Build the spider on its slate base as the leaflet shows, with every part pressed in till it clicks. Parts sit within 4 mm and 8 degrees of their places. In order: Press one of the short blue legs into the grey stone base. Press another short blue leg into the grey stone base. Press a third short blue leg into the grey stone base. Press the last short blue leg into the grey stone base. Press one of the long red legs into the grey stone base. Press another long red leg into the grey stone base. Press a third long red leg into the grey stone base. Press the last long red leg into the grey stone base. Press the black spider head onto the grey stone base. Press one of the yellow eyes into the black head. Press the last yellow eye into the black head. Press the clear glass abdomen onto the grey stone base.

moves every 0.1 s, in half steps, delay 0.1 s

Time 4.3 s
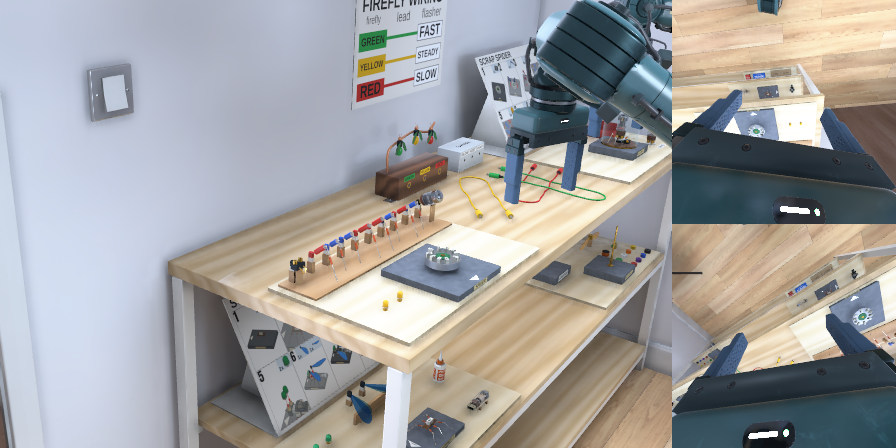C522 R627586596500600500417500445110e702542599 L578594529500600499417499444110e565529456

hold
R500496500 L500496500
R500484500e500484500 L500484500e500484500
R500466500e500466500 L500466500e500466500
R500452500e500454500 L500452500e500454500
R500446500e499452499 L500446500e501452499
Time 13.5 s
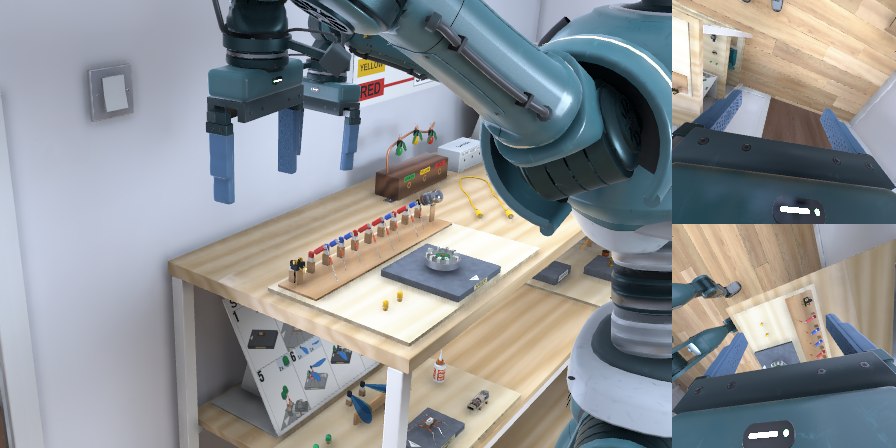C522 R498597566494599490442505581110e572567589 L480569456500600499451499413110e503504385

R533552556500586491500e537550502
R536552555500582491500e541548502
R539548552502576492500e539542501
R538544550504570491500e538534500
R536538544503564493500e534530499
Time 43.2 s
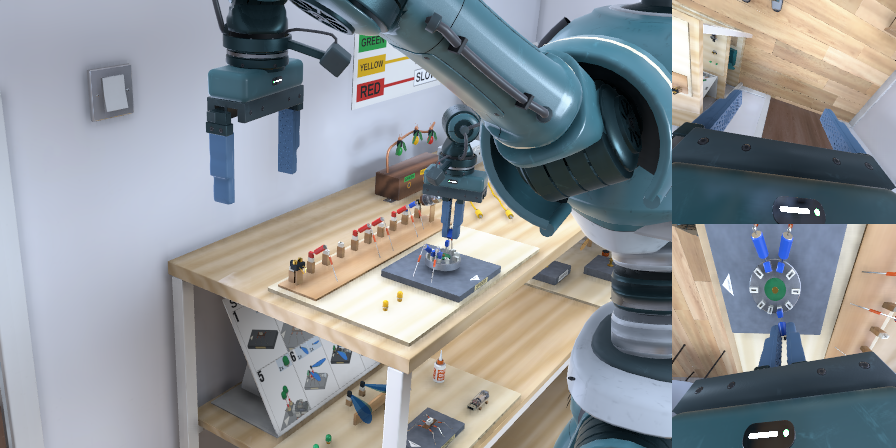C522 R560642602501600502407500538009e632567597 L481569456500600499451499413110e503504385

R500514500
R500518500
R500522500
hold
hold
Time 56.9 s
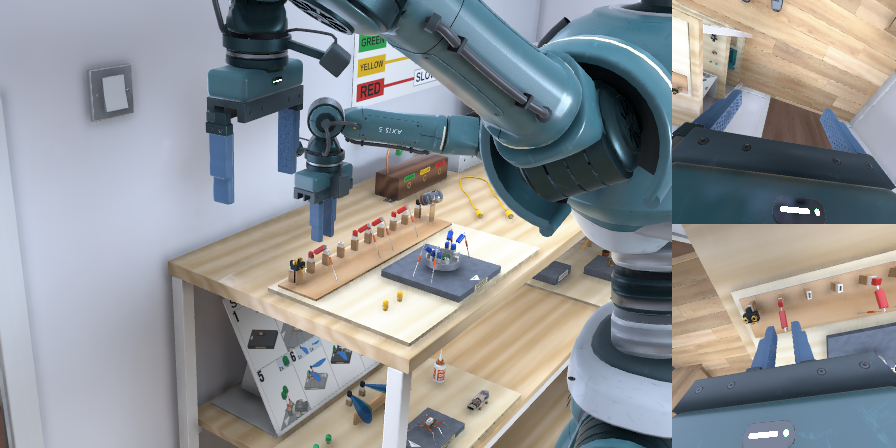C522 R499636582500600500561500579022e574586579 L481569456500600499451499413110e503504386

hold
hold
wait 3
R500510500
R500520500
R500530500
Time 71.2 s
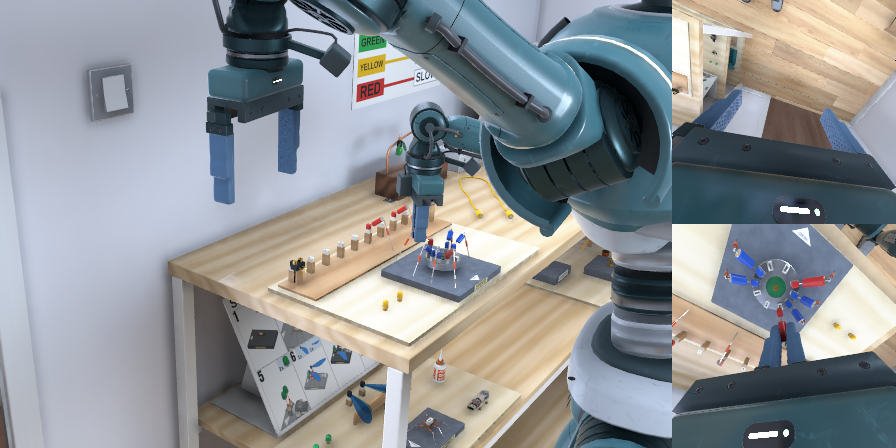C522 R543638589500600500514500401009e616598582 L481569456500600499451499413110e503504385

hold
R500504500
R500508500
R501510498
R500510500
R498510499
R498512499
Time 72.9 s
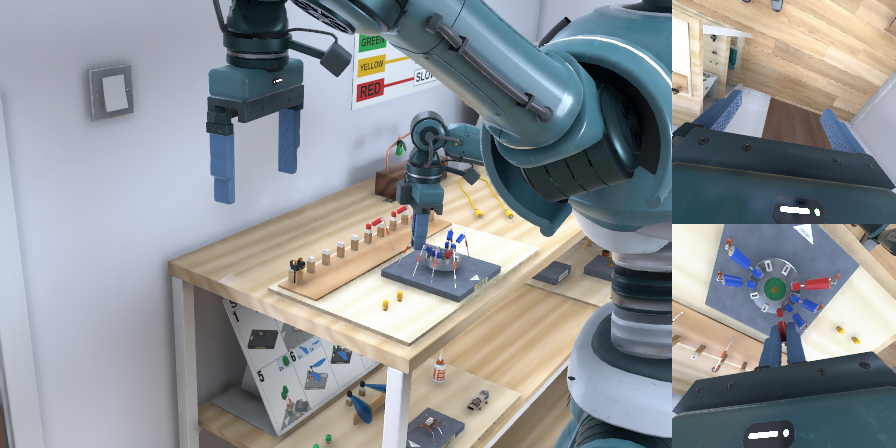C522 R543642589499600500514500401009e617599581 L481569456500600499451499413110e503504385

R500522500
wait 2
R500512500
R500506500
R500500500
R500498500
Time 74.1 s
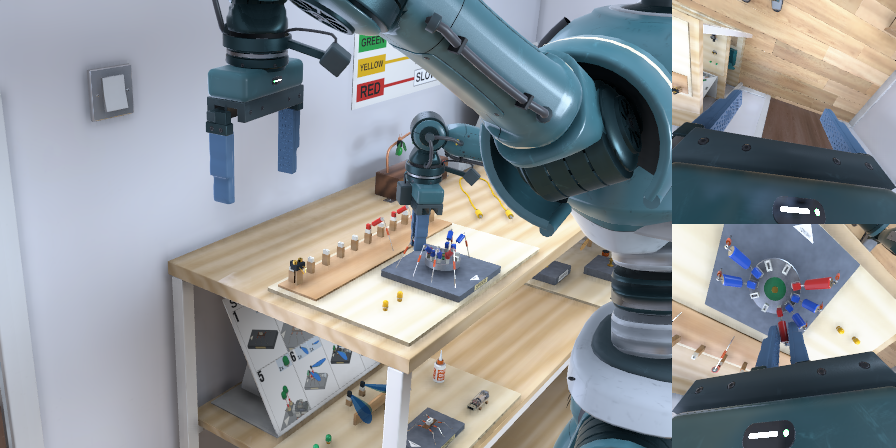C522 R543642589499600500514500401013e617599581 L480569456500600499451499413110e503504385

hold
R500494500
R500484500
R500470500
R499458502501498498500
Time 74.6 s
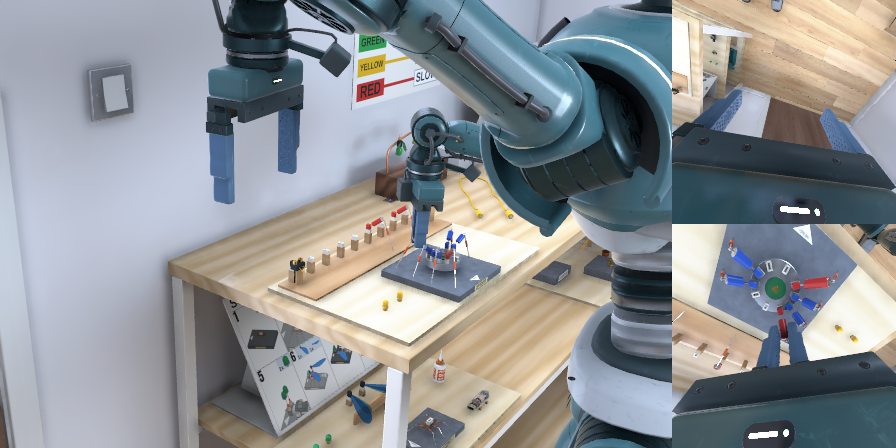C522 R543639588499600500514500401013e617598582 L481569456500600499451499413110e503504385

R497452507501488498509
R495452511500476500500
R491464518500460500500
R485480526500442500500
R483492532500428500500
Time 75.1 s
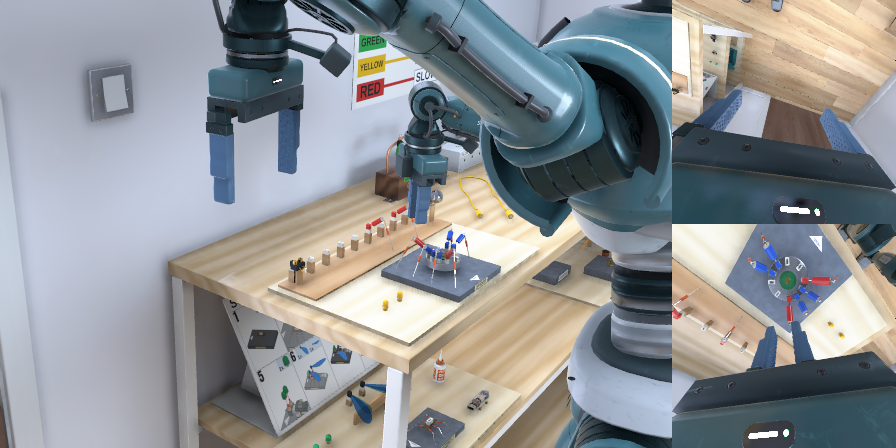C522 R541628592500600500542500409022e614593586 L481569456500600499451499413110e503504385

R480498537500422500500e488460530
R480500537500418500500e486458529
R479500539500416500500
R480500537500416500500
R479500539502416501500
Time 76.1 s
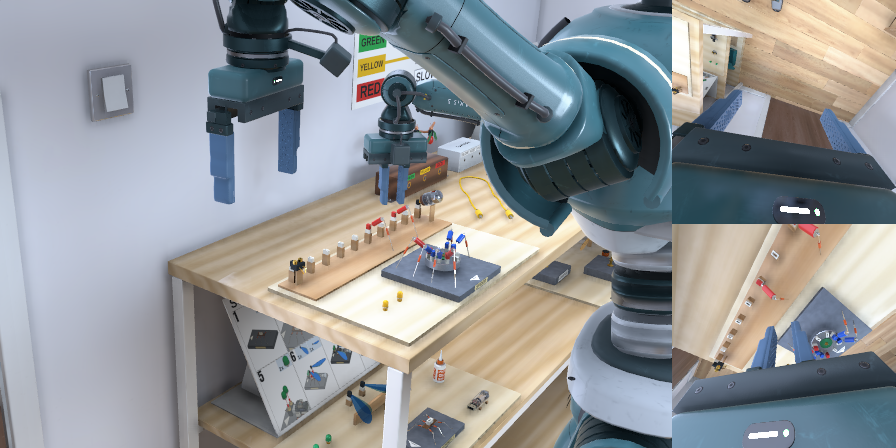C522 R530628612500600499594500535022e603579595 L481569456500600499451499413110e503504385

R482512533502424501500
R484522528502434501500
R487530523500448500500
R492532516500466500500
R496526509501482503500
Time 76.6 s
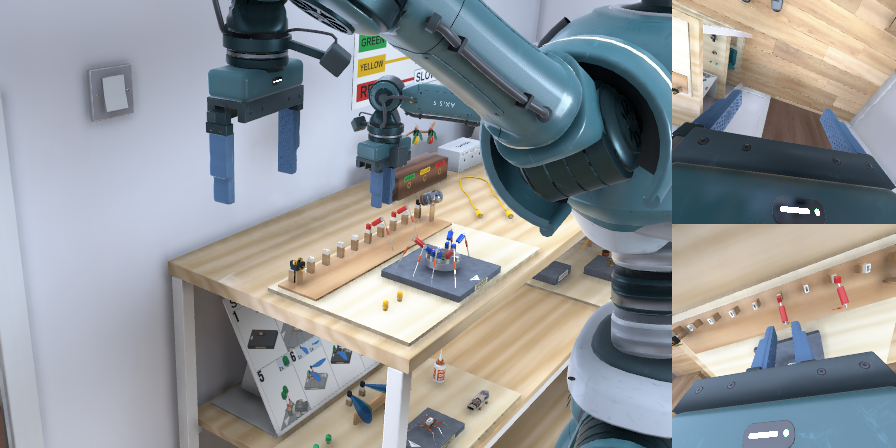C522 R527634619501600500563500577022e597578594 L481569456500600499451499413110e503504385

R499516502502492501500
R500506500500498500500
R500502500
hold
hold
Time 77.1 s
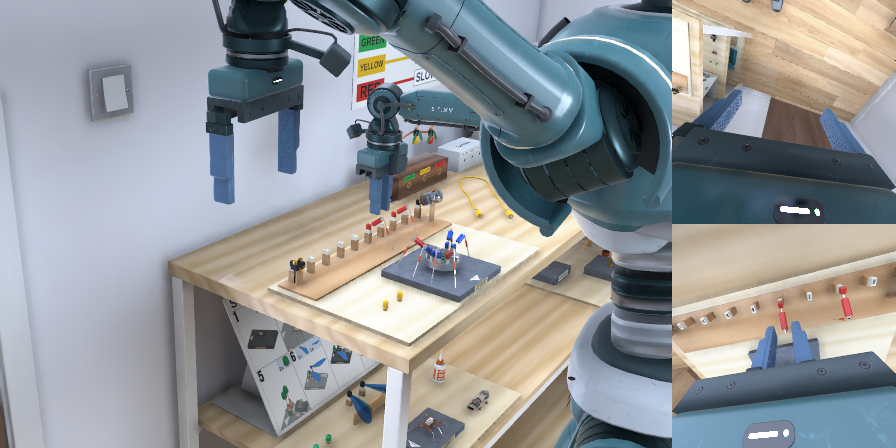C522 R527636619500600500561500580022e597579594 L481569456500600499451499413110e503504385

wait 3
R500508500
R500520500
R498530499
R498534499
R501530498
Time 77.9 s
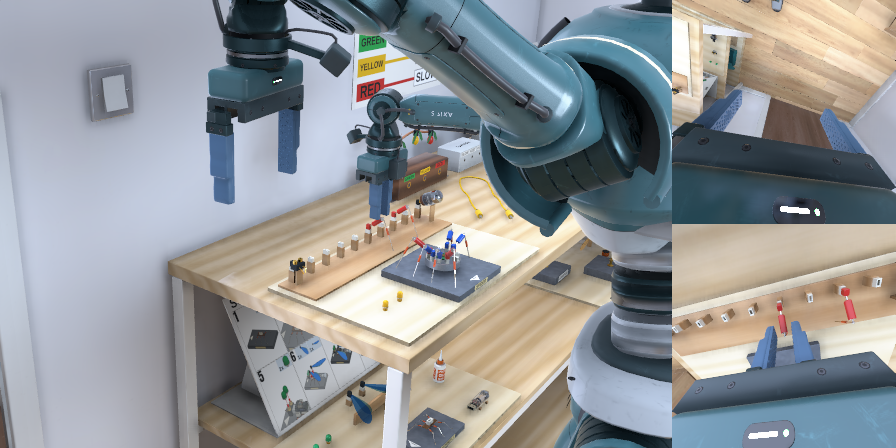C522 R527641619500600500561500579022e597580593 L481569456500600499451499413110e503504385

R501522498
R500510500
hold
hold
R500500500500500500478
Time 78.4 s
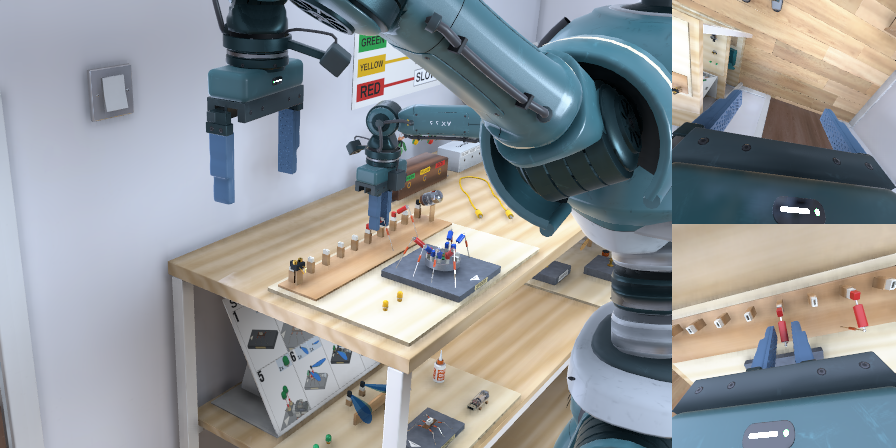C522 R527644619500600500561500579022e596581592 L481569456500600499451499413110e503504385

hold
hold
hold
hold
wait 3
R500490500
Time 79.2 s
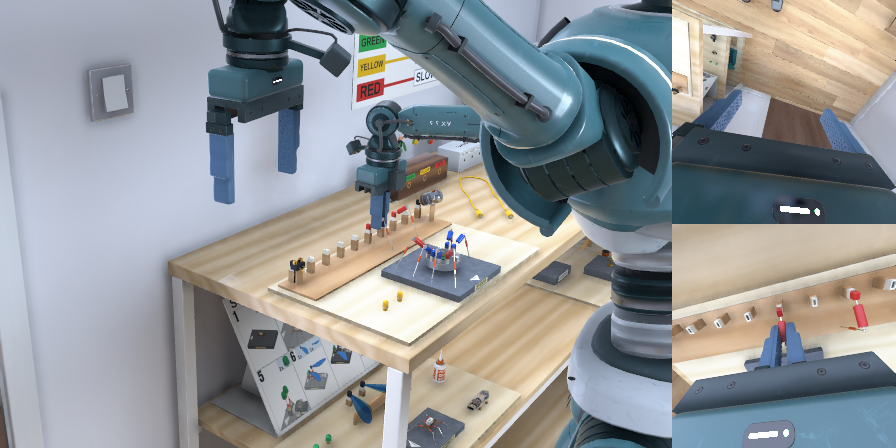C522 R527644619500600500561500579009e596581592 L481569456500600499451499413110e503504385

R500482500
R502470501500498500500
R503466499500492500500
R506468496500480500500
R513478491500468500500
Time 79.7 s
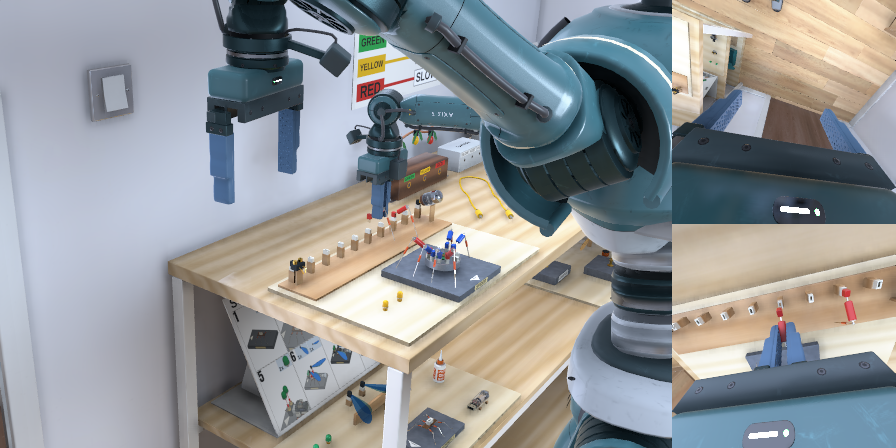C522 R527637619500600500555500583009e598579594 L481569456500600499451499413110e503504385

R520488487500452500500
R526496484500436500500
R531500482500424500500
R533500483500418500500
R532500480498416499500
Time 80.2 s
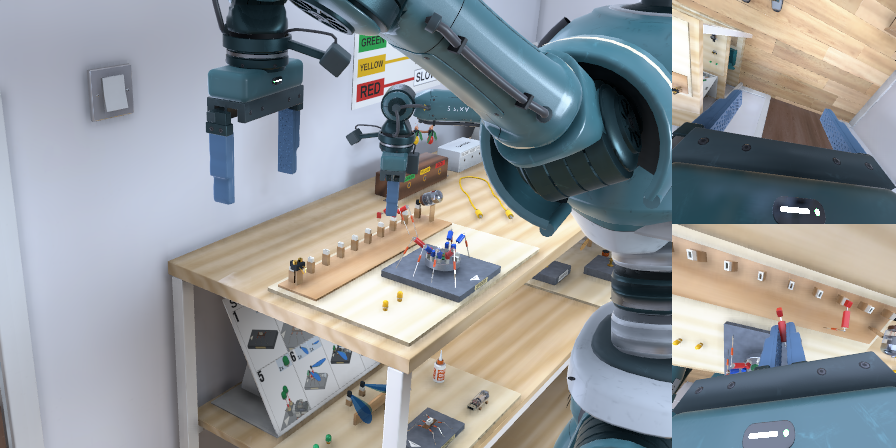C522 R534636615500600501500499600009e607576596 L481569456500600499451499413110e503504385

R532500480498416499500
R533500478498416499500
R535500479500416500500
R534500481500416500500
R534502481500416500500
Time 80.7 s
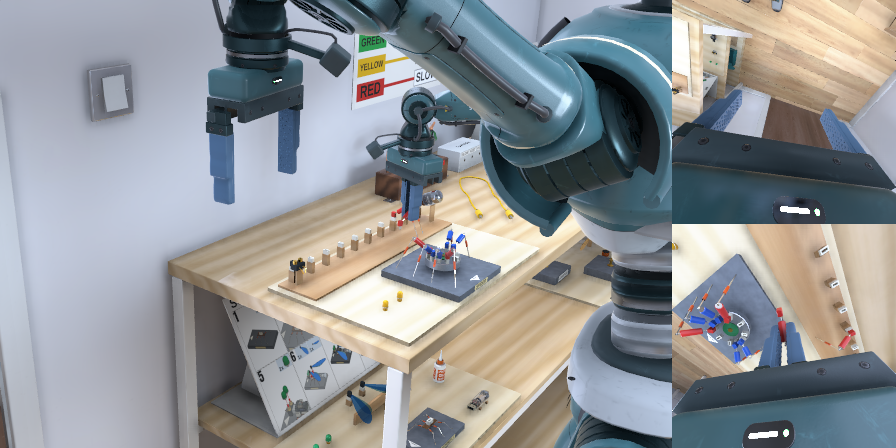C522 R543636609500600500431500572009e616572598 L481569456500600499451499413110e503504385

R532500480498416499500
R532500480498418499500
R531500482500422500500
R528502483500428500500
R522504486500442500500
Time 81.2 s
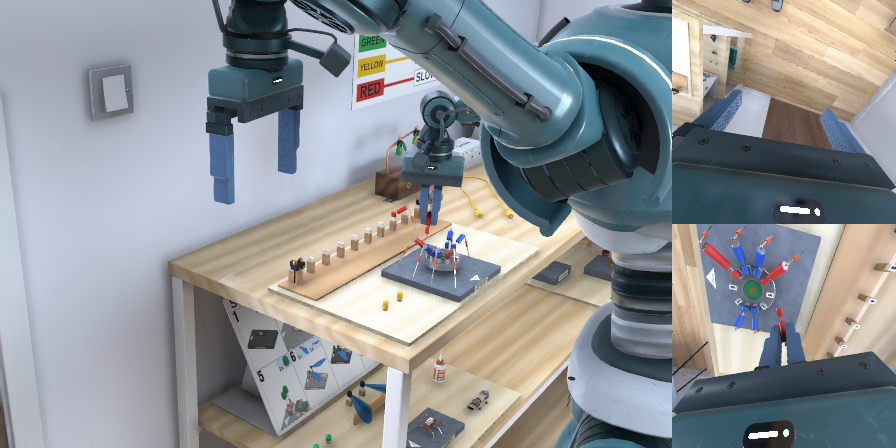C522 R551636604500600500400500508009e624567599 L481569456500600499451499413110e503504385

R518508491498458499500
R510510494498474499500
R505508498500488500500
R501504498
hold
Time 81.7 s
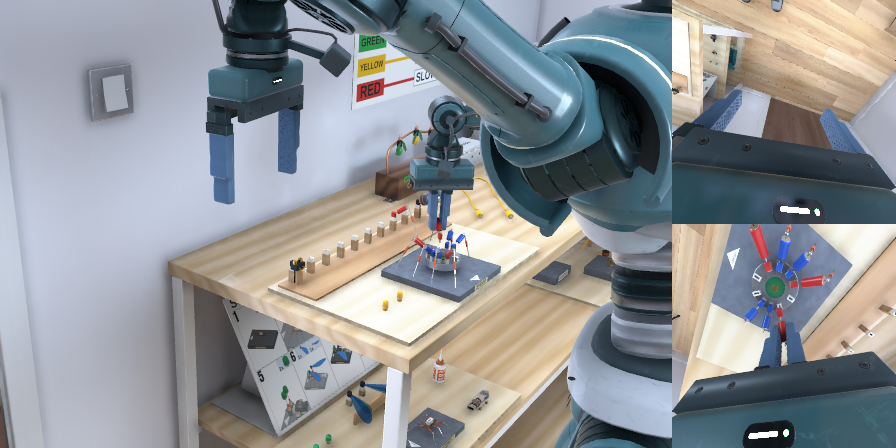C522 R553638603500600500401500486009e626566599 L481569456500600499451499413110e503504385

R500500500500500500500
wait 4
R499504502502500501500
R501508503
R502510501502500501500
R500508500
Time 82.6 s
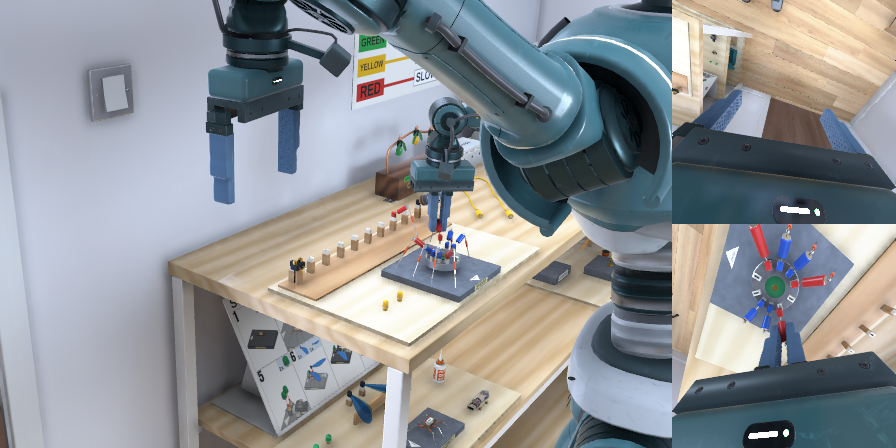C522 R553639603500600501401500486009e626567598 L481569456500600499451499413110e503504385

R500510500
R500512500
hold
hold
hold
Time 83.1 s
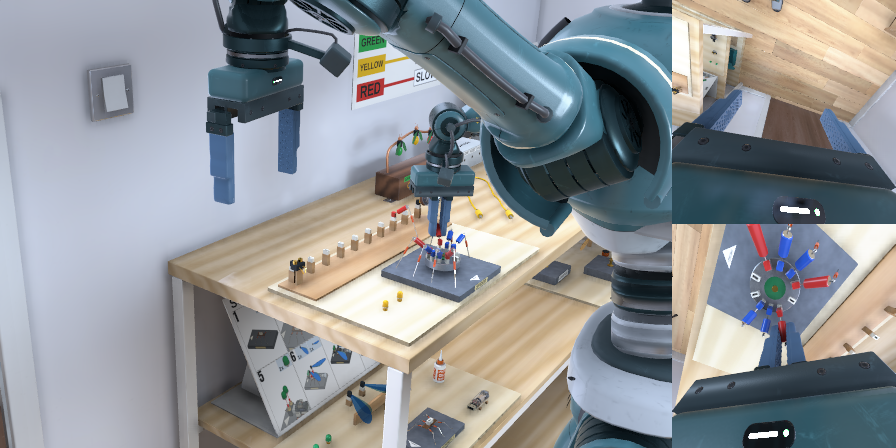C522 R553641603500600501401500486009e626567598 L481569456500600499451499413110e503504385

hold
R500506500
R500510500
R500512500
R500516500
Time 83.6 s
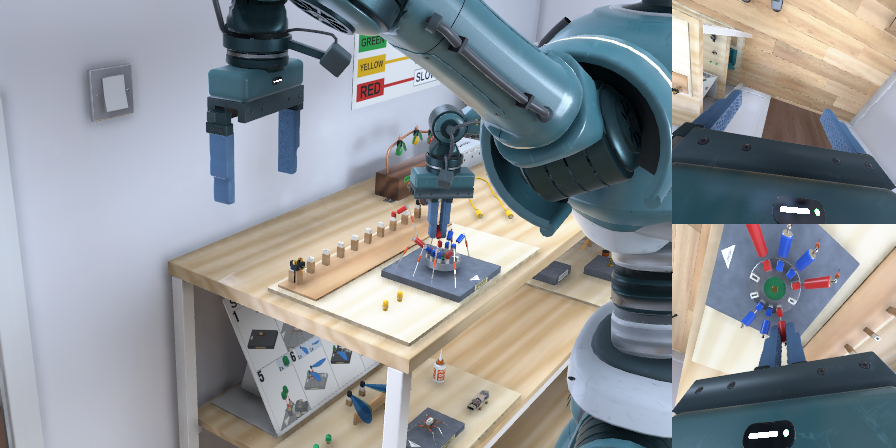C522 R553642603500600501401500486009e626568598 L481569456500600499451499413110e503504385

R500520500
R500522500
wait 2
R502512501
R502506501
R500502500
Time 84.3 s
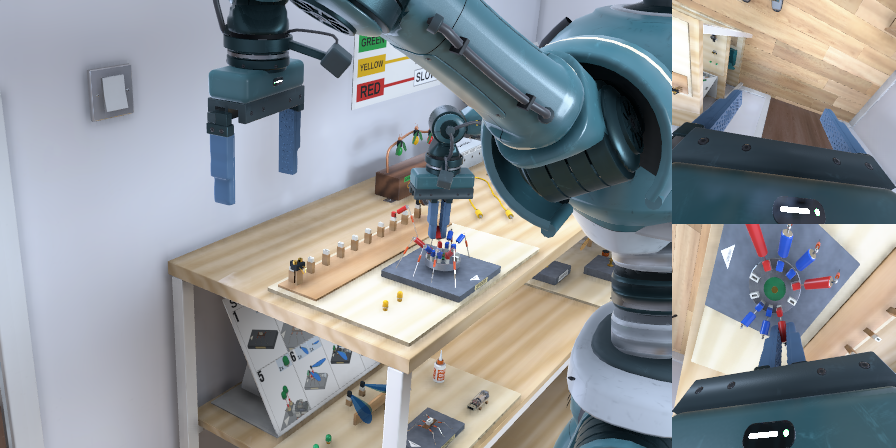C522 R553642603500600501401500486009e626568598 L481569456500600499451499413110e503504385

R500498500
hold
R499498502500500500500
hold
hold
R500498500500500500510
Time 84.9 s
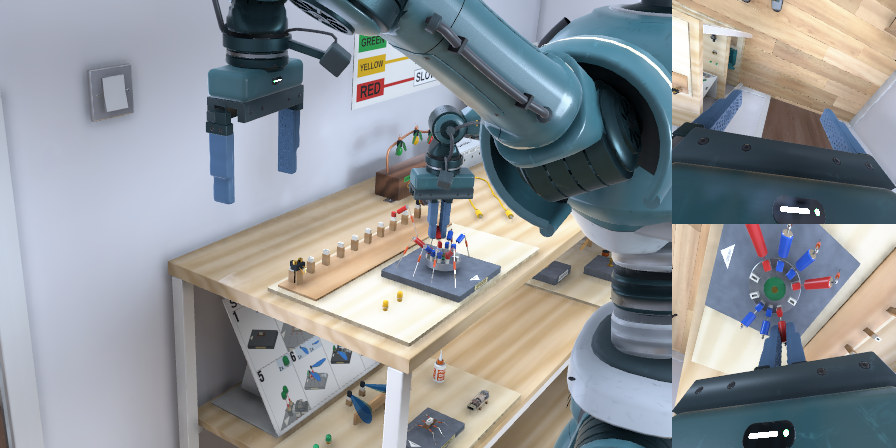C522 R553642603500600502401500486009e626568598 L481569456500600499451499413110e503504385

R500498500500500500504
hold
R502500501
R502494501
R500486500
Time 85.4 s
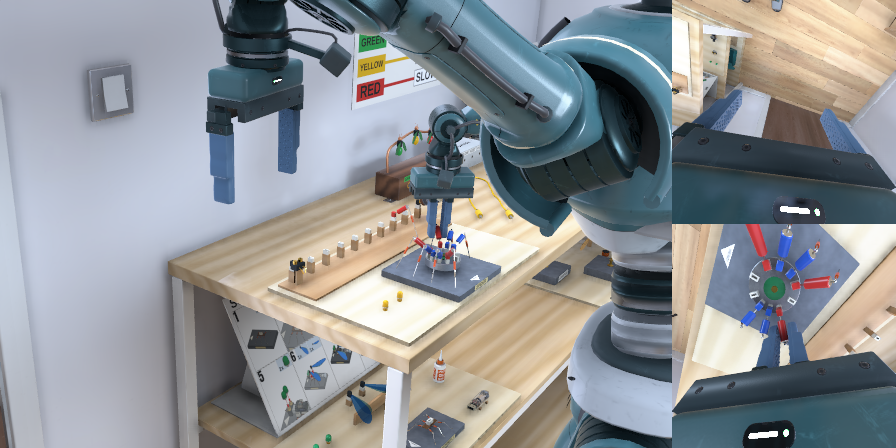C522 R553641603500600502401500486013e626568598 L481569456500600499451499413110e503504385

R500472500
R499458502500504500500
R497450507500512500509
R494452513500524500500
R492464521500540500500
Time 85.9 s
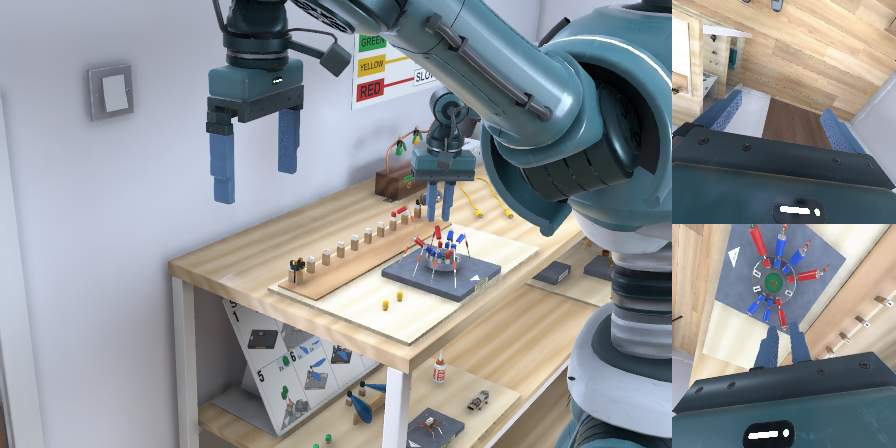C522 R553631604500600502400500495022e627564599 L481569456500600499451499413110e503504385

R488478530500558500500
R487492536498572499500
R485498540498580499500
R484500543500582500500
R482502542500584500500
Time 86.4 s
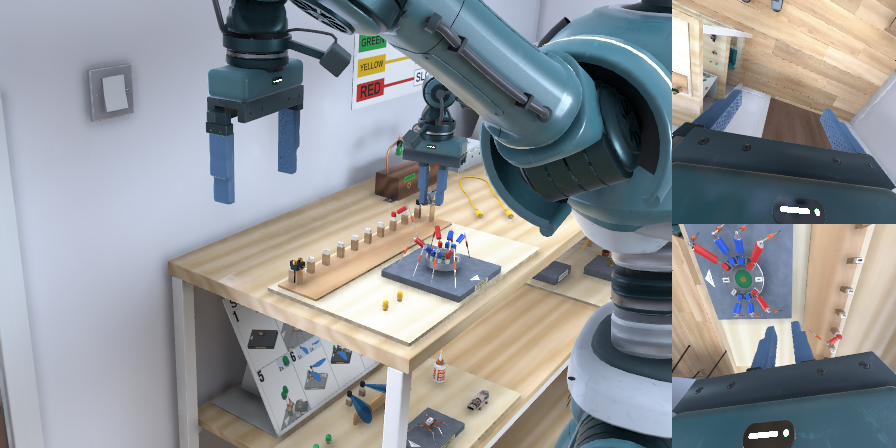C522 R550628614501600501417500556022e622566599 L481569456500600499451499413110e503504385

R484502543500584500500
R484500543500584500500
R484500543502584501500
R484500543502584501500
R484500543502584501500
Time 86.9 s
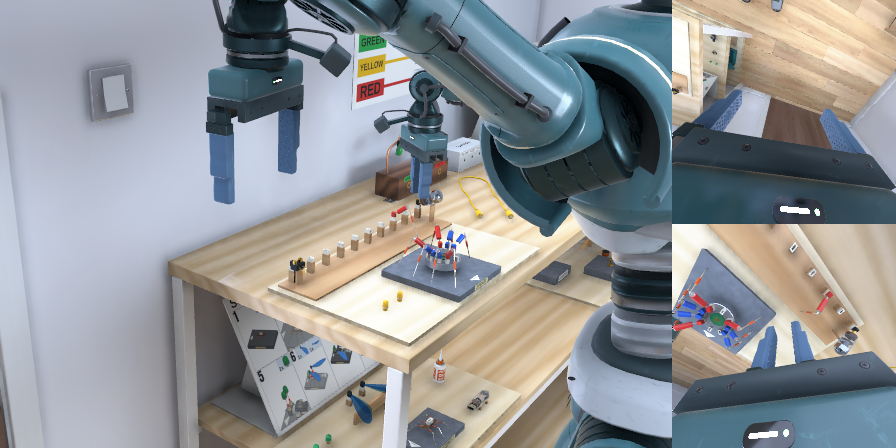C522 R545628625501600500479500598022e615569599 L481569456500600499451499413110e503504385

R484500543500584500500
R483504540500582500500
R484512537502576501500
R487522531502564501500
R491532527502550501500
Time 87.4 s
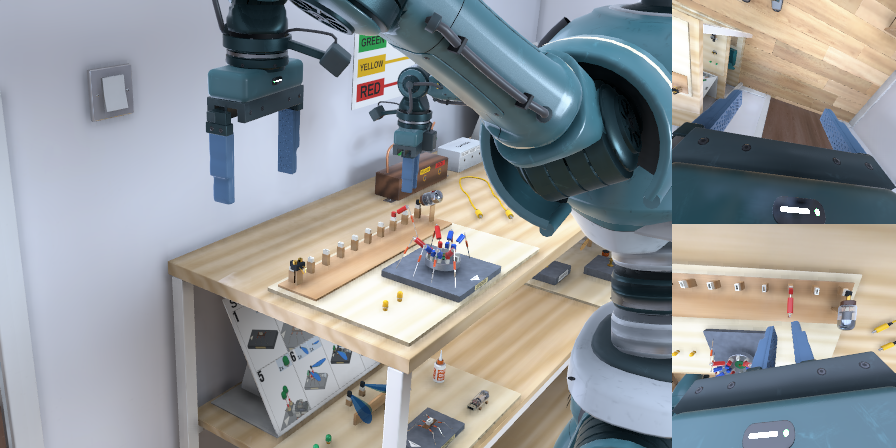C522 R542631635500600499547500588022e607572598 L481569456500600499451499413110e503504385

R493532519502534501500
R496526509500518500500
R498516504500508500500
hold
hold
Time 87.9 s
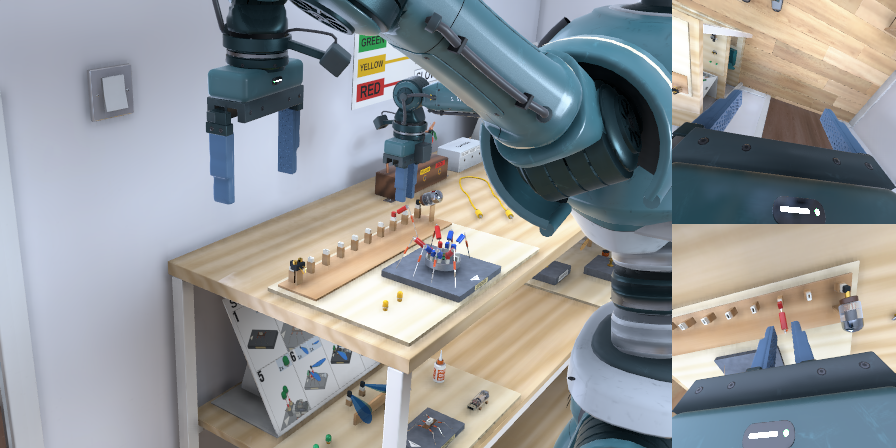C522 R541636638500600500561500579022e603574597 L481569456500600499451499413110e503504385

hold
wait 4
R500510500500498500500
R500520500
R501530498
R500534500
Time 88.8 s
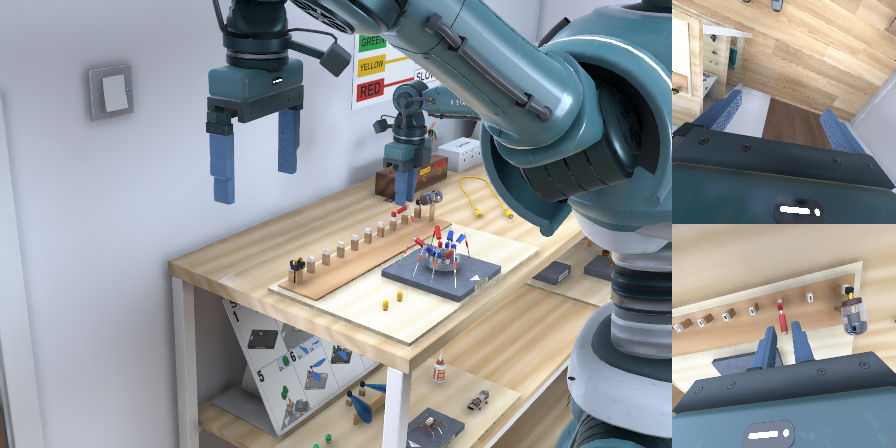C522 R541640638500600500560500580022e603575597 L481569456500600499451499413110e503504385

R500530500
R498520499
R500510500
hold
hold
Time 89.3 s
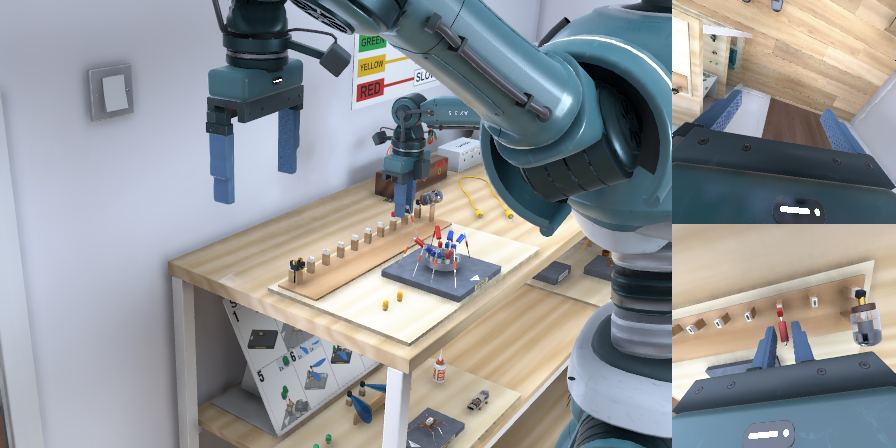C522 R541644638500600500560500580022e602577596 L481569456500600499451499413110e503504385

R500500500500498500478
hold
hold
hold
hold
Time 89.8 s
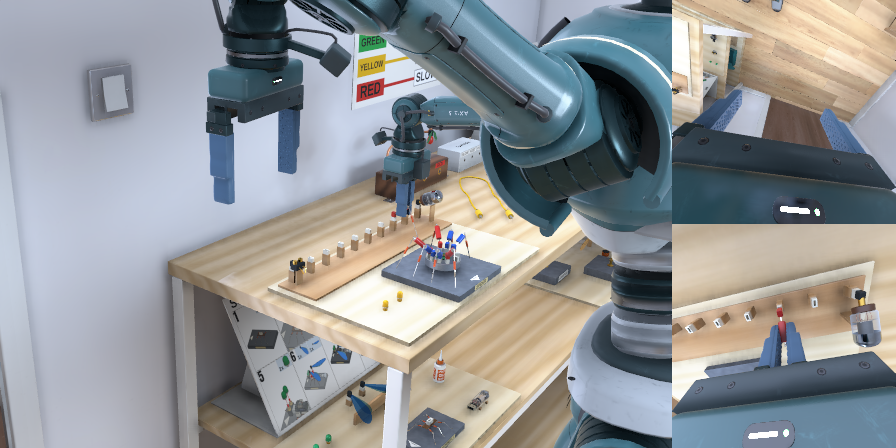C522 R541644638500600500560500580009e602577596 L481569456500600499451499413110e503504385

hold
R500488500
R501472498
R508452488500496500500
R518440473500488500500
R536430444500470500500
R553430414498456499500
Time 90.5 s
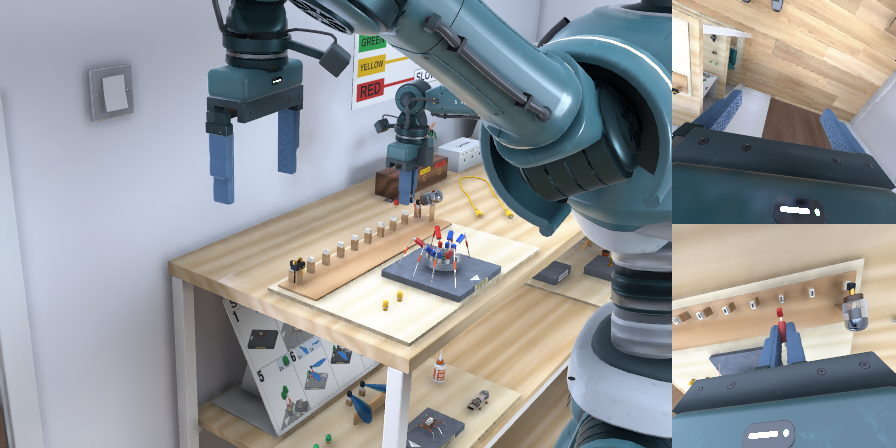C522 R543634634500600501555500584009e612572598 L480569457500600499451499413110e503504385

R565446394498448499500
R570470387498444499500
R571508385496444498500
R567538388496446498500
R559554402496452498500
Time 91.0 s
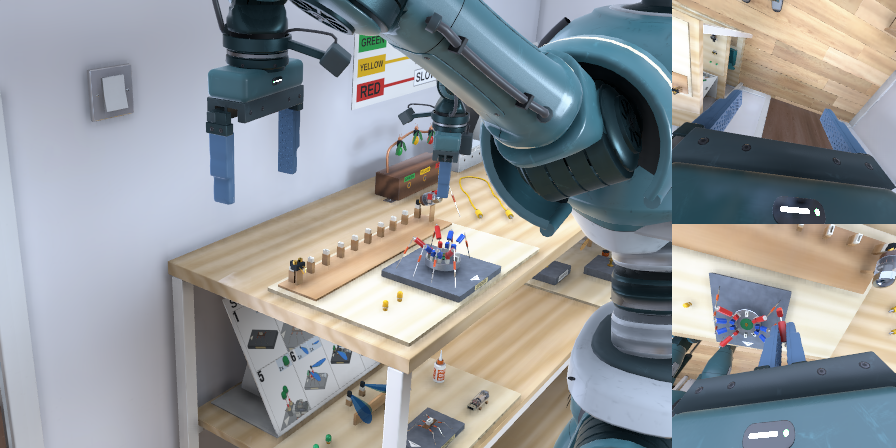C522 R559626606500600501510499599009e635560598 L481569456500600499451499413110e503504386

R546556422497460501500
R529546454497476501500
R512532479
R502516496500498500500
hold
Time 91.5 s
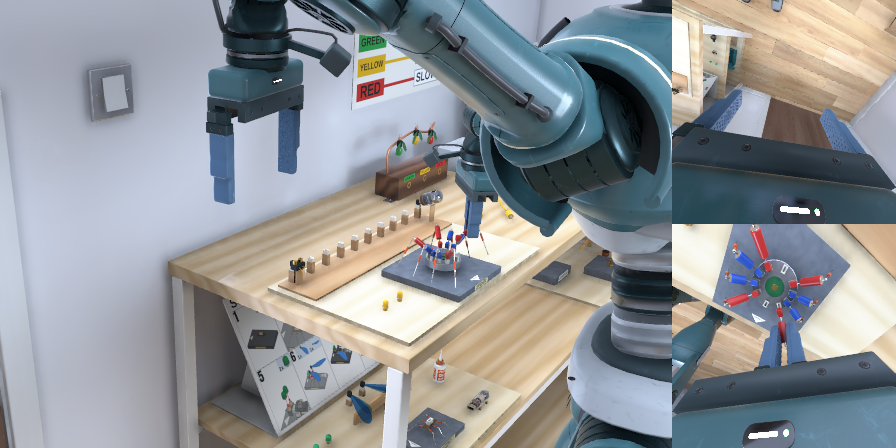C522 R567638592500600500486500599009e638559597 L481569456500600499451499413110e503504385

R500502500
hold
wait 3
R501504498501500498500
R501508498
R501510498
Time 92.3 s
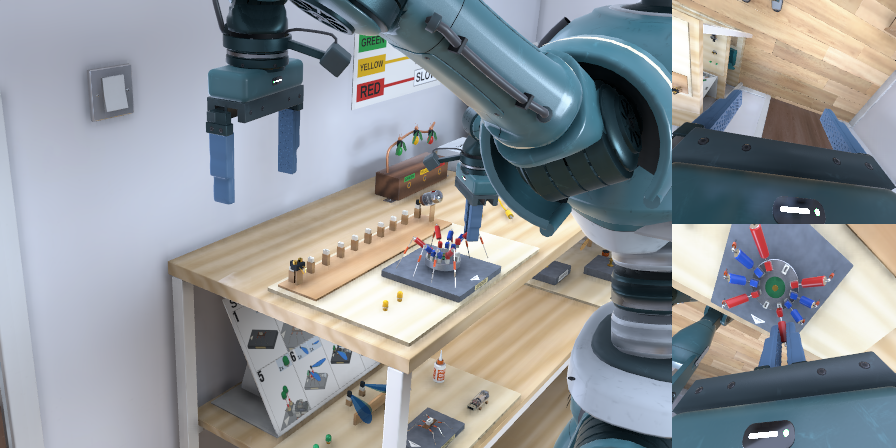C522 R567639592501600500486500599009e638560597 L481569456500600499451499413110e503504385

R500510500
R500510500
R500512500
hold
hold
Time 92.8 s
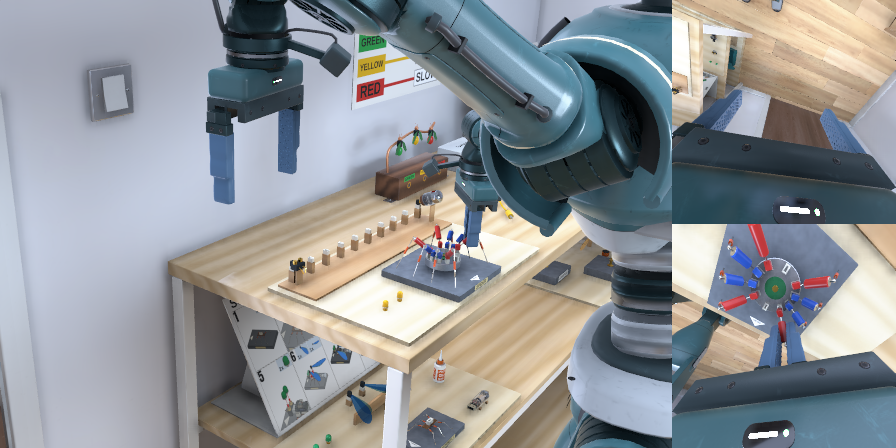C522 R568641592501600500486500599009e638561597 L481569456500600499451499413110e503504385

hold
R500504500
R500508500
R500512500
R500516500
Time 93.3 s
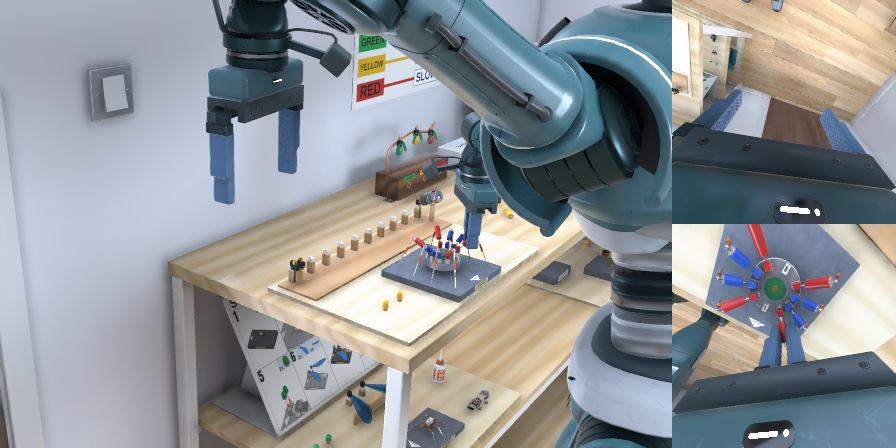C522 R568642592501600501486499599009e637561597 L481569456500600499451499413110e503504385

R500520500
R500522500
R501522498
hold
R501514498
R501506498
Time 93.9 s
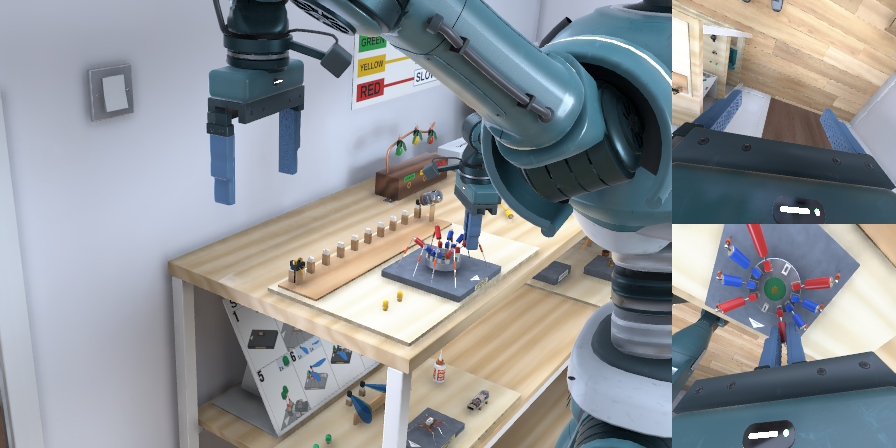C522 R567642592500600501486499599009e638562597 L481569456500600499451499413110e503504385

R501502498
R500500500
hold
hold
R500500500500500500510
R500500500500500500504
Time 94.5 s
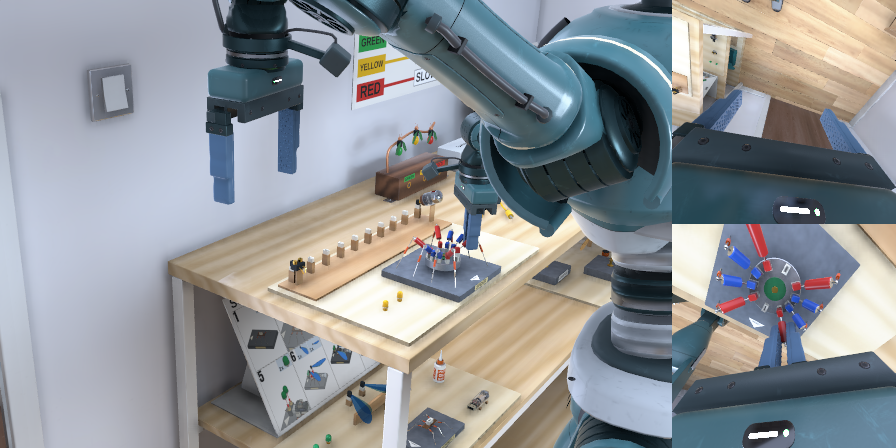C522 R567642592501600501486499599010e637562597 L481569456500600499451499413110e503504385

R500498500
R500490500
R500480500
R500470500
R496462500500502500523
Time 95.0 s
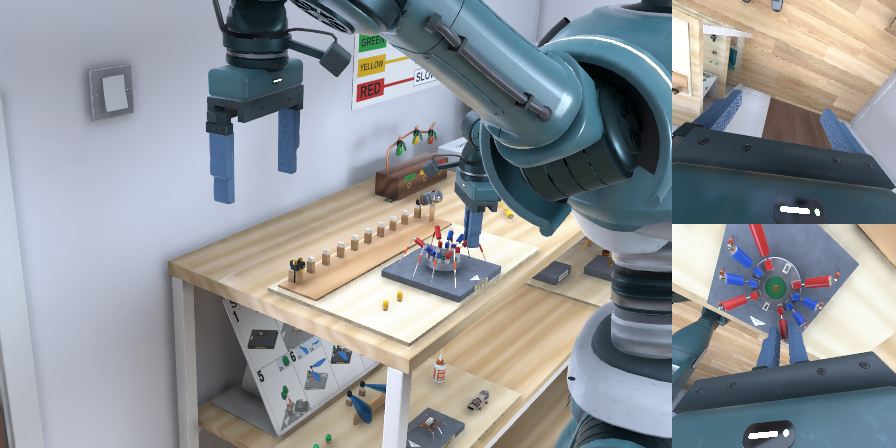C522 R568639592501600501486499599013e638560597 L481569456500600499451499413110e503504385

R482464496498506499500
R462472491498512499500
R431484482500520500500
R405494476500528500500
R385500471500532500500
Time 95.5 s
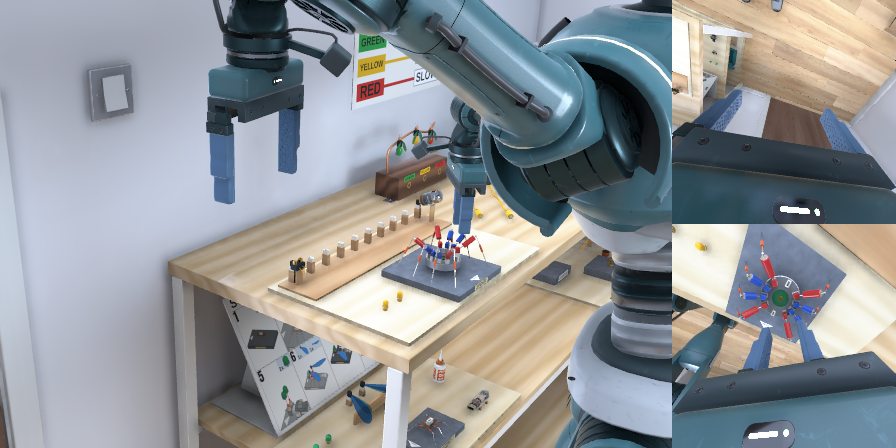C522 R557632590501600500497500600036e628569597 L481569456500600499451499413110e503504385

R377500469500536500500
R376500467502536501500
R376500467502536501500
R375500469501536503500
R375502469501536503500
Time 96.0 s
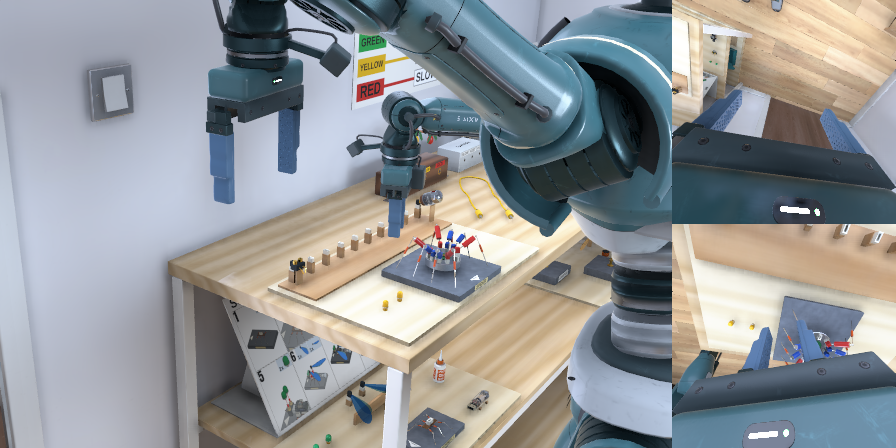C522 R525632582501600500529500596036e595584591 L481569456500600499451499413110e503504386

R378506468502536501500
R380510468502534501500
R395518474501530503500
R417526480501524503500
R448526488501516503500
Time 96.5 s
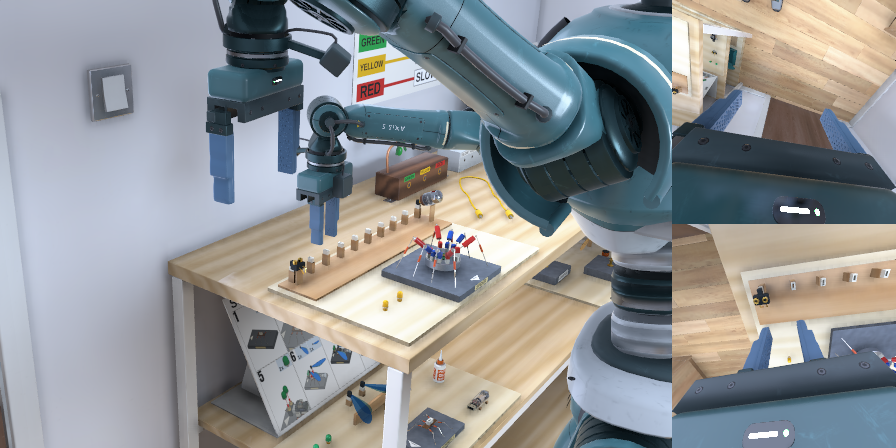C522 R495635574501600500556500583036e568584577 L480569456500600499451499413110e503504386

R473520496499508502500
R491512500
R497504501
hold
hold
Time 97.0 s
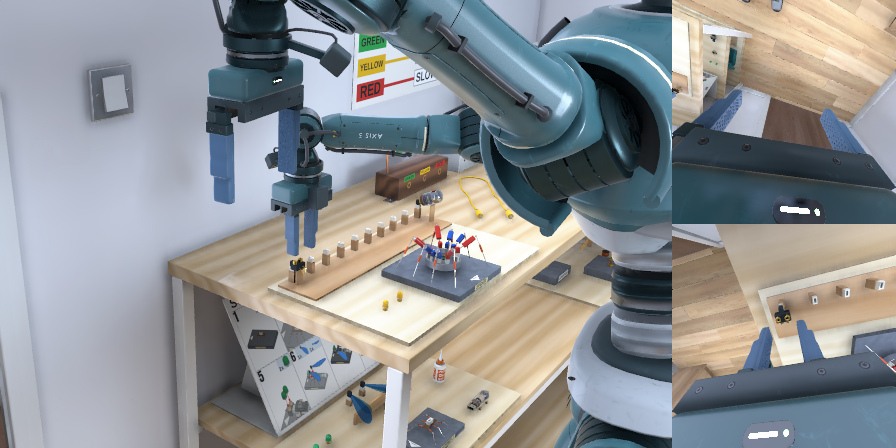C522 R490638573500600500561500580036e565583574 L481569456500600499451499413110e503504385

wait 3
R500510500
R499522502
R500534500
R500538500500498500500
R500534500
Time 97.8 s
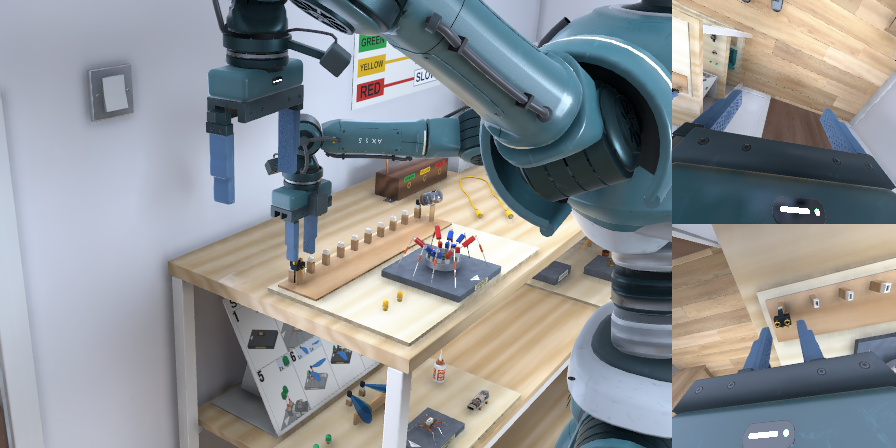C522 R490643573500600500560500580036e565585573 L481569456500600499451499413110e503504385

R500524500
hold
hold
R499500502
R499500502500500500464
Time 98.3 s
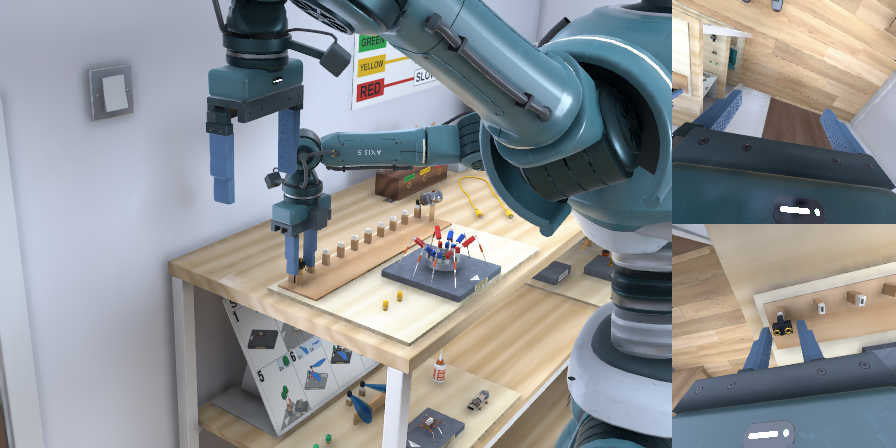C522 R490647573500600500560500580036e564586572 L481569456500600499451499413110e503504385

hold
hold
hold
hold
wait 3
R500490500
